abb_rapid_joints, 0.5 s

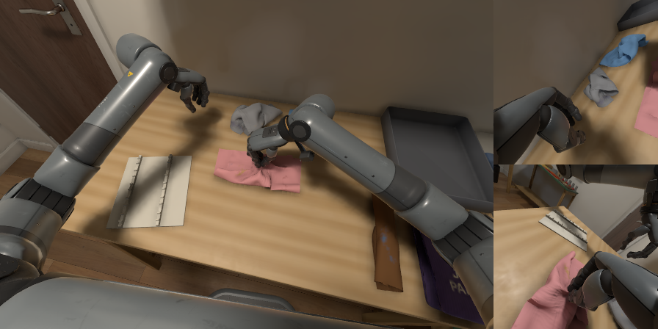R joints 38 35 -47 107 70 -67 -27, 500 25 51, 1 3 -100, 5 100 3, 0, tips 15 37 124, 24 49 124, 6 49 125, -13 48 121. L joints 29 43 -18 102 52 -75 3, 632 232 125, -1 -1 -100, -87 50 0, 18, tips 17 -29 124, 25 -64 125, 6 -64 124, -14 -64 121. Torso joints 596. Base. Head 8 55. Camera 122 10 580, 57 8 -82, 14 -99 0
T_ROB_R: MoveAbsJ [38.4,34.6,-47.1,107.1,69.5,-67.4,-27.2], vmax, fine, tool0;
T_ROB_R: g_MoveTo 0.0;
T_ROB_R: Set_thumb [15.5,37.4,123.9];
T_ROB_R: Set_index [23.6,48.9,124.5];
T_ROB_R: Set_middle [5.6,49.3,125.0];
T_ROB_R: Set_ring [-12.6,48.0,121.2];
T_ROB_L: MoveAbsJ [28.9,43.3,-18.0,102.3,52.0,-74.8,2.7], vmax, fine, tool0;
T_ROB_L: g_MoveTo 18.0;
T_ROB_L: Set_thumb [16.9,-29.3,123.6];
T_ROB_L: Set_index [25.0,-63.9,124.8];
T_ROB_L: Set_middle [5.6,-63.7,124.3];
T_ROB_L: Set_ring [-14.1,-64.5,120.8];
Set_torso [595.7];
Set_base [0.0,0.0,0.0];
Set_head [7.9,55.1];

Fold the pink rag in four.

T_ROB_R: MoveAbsJ [37.0,33.6,-48.7,104.6,68.2,-65.0,-29.4], vmax, fine, tool0;
T_ROB_R: g_MoveTo 0.3;
T_ROB_R: Set_thumb [18.0,52.1,119.1];
T_ROB_R: Set_index [22.7,40.3,121.2];
T_ROB_R: Set_middle [5.6,44.6,122.8];
T_ROB_R: Set_ring [-13.2,48.6,121.2];
T_ROB_L: g_MoveTo 18.5;
T_ROB_L: Set_thumb [16.6,-28.7,123.4];
T_ROB_L: Set_index [25.1,-63.9,124.8];
T_ROB_L: Set_middle [5.6,-63.8,124.2];
T_ROB_L: Set_ring [-13.7,-64.8,120.7];
